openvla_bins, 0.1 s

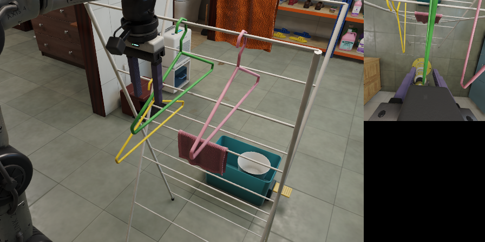R -76 -59 655, 2 77 64, 86 32 -41, 45. Camera 1498, 3 -81 -58

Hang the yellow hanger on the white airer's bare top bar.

118 123 128 128 128 128 143
